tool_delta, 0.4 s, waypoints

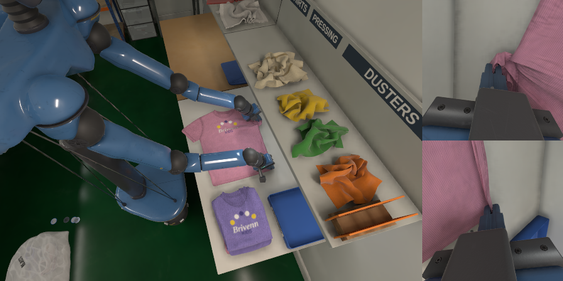R 279 976 421, 61 79 13, 77 -62 17, 3. L 253 974 728, 60 79 14, -75 62 -25, 4. Base. Camera 1002, -3 86 51, 100 3 0

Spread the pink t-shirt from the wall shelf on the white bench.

R500500500500500500519 L500500500500500500518 B500500500
